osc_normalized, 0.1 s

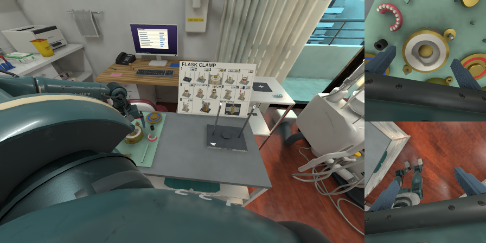R 373 -303 476, 0 0 -100, 0 -100 0, 110. L 241 527 67, 0 0 -100, -91 41 0, 110. Base. Head 42 45. Camera 90 55 546, 52 47 -71, 67 -74 0

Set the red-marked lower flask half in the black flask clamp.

[0.000, 0.000, 0.000, 0.000, 0.000, 0.000, -1.00, -0.001, 0.000, -0.038, 0.000, 0.000, 0.000, -1.00, 0.000, 0.000, 0.000, 0.000, 0.000]
